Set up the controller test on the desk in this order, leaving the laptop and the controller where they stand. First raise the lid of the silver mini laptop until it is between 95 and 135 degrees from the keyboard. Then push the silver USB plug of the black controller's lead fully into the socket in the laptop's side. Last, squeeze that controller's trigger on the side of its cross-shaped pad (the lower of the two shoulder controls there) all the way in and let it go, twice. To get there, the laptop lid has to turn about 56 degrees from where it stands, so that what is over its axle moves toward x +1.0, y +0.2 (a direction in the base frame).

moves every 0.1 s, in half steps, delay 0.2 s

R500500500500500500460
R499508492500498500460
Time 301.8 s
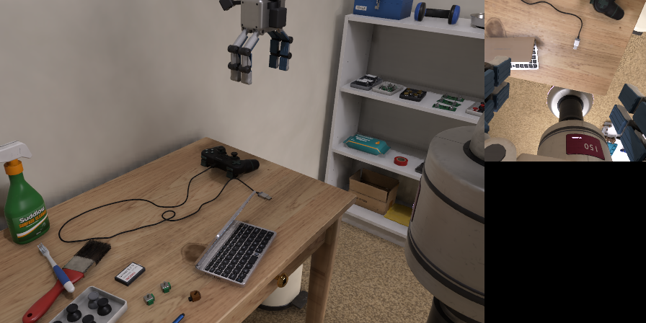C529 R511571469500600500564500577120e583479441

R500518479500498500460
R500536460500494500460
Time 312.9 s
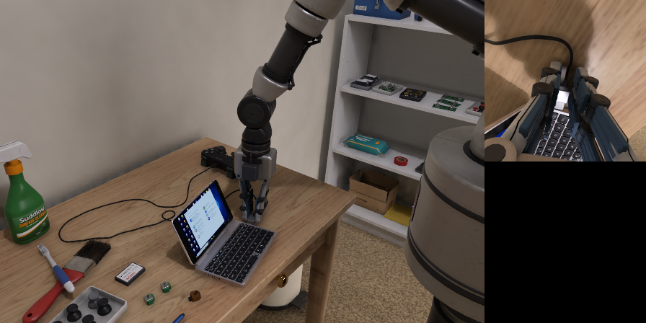C529 R509648454500600500595500468016e551513444

hold
R497502499
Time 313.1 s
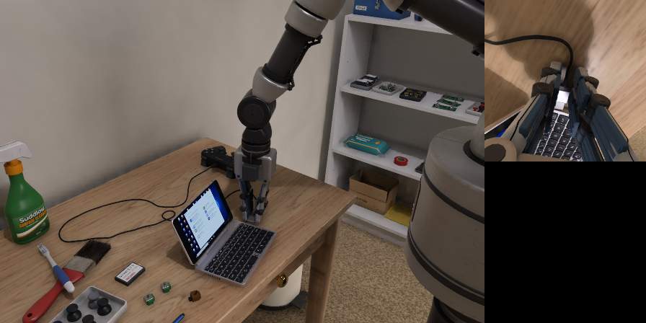C529 R509648454500600500595500468016e551514443

hold
R497502497
R495502497500502500500
R495500497500504500500
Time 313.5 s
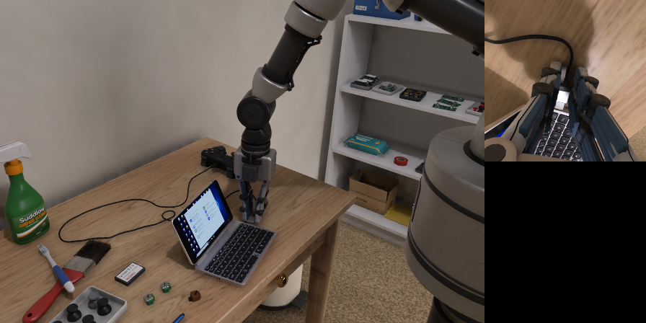C529 R509648454500600500595500468016e551514444

R496500495501510502500
R499500492501514502500
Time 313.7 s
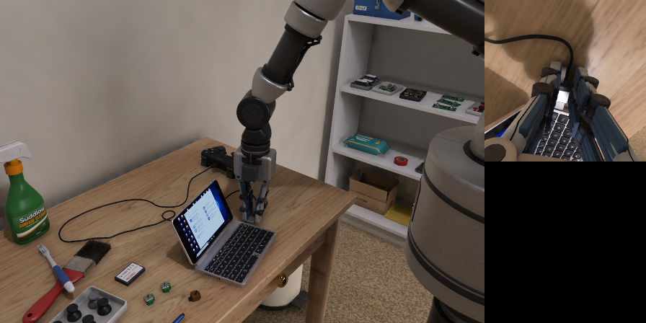C529 R509648454501600500595499468016e551514443

R501500489500516500500
R501500489500514500500
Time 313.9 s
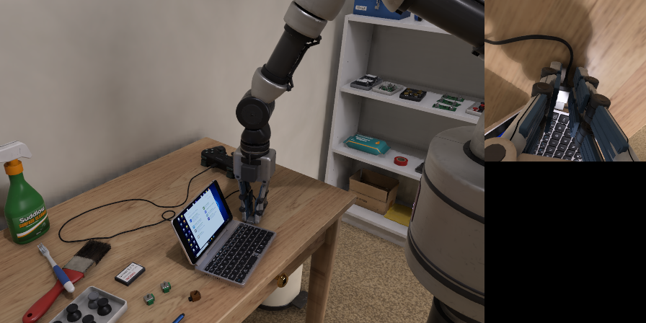C529 R509648454500600500593500464016e551514443

R499500492
hold
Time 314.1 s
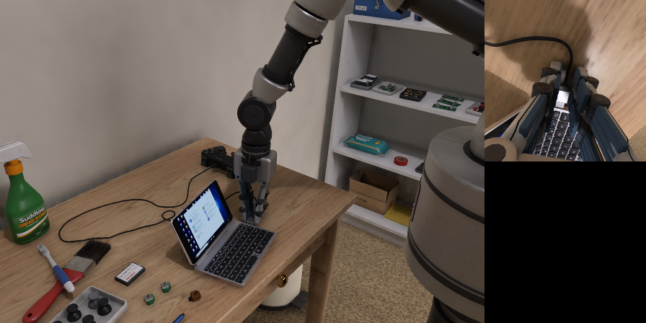C529 R509648453500600500591500459016e551513442

hold
R499500498498500501540
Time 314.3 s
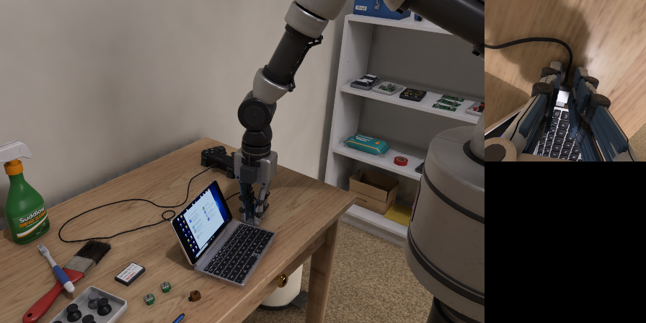C529 R509648452500600501590500457016e551513442

R499500496498500501540
R499500498500500500540
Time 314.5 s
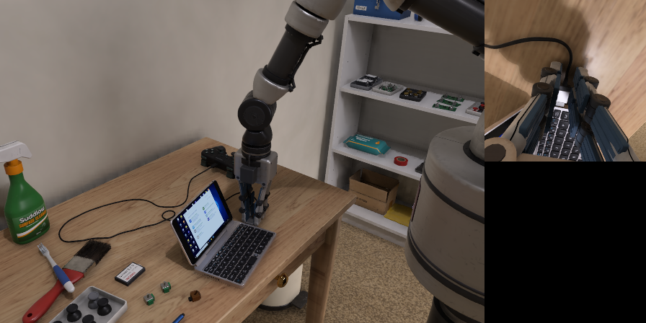C529 R509648452500600500590500457016e551513442

hold
hold
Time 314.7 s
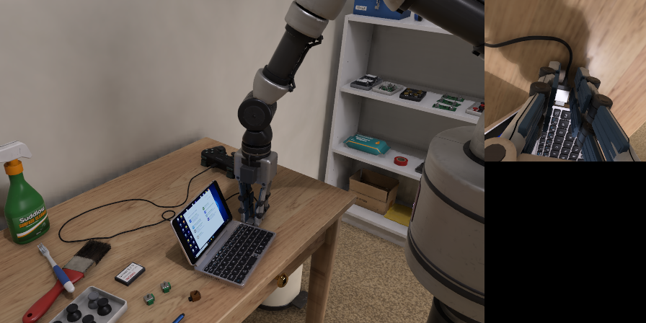C529 R509648452500600500590500457027e551513442

hold
hold
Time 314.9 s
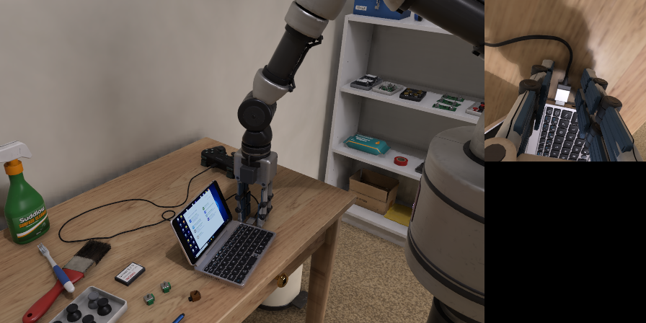C529 R509648452500600500590500457044e551513442

hold
R500498500
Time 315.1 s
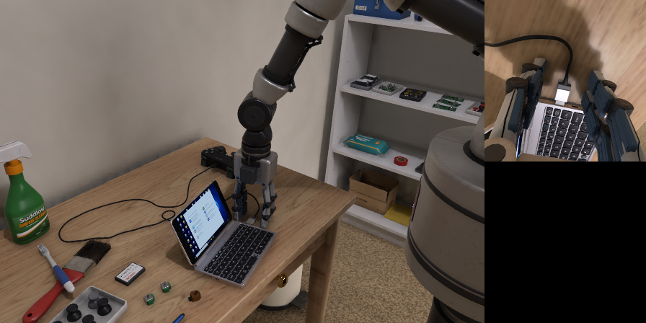C529 R509648452500600500590500457058e551513442

R504490501
R510482499500498500500
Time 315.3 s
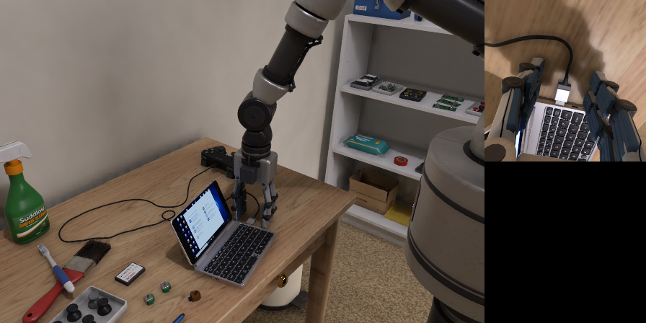C529 R509648452500600500590500457058e551513442

R514478498498484501500
R513480496499468503500
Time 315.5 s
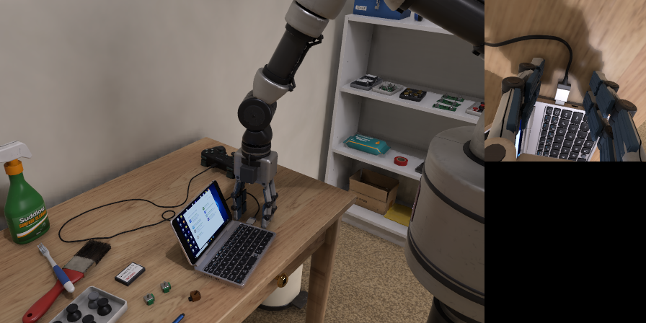C529 R510646452500600500590500457058e552511442

R510486492499452504500
R509492489498440507500
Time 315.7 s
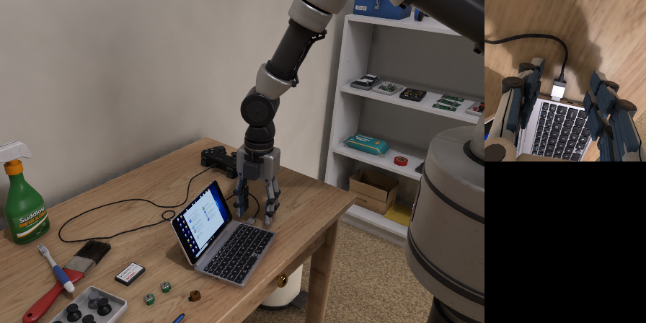C529 R511644451499600499593501464058e553509442

R509496489496432508500
R506496492496434506500
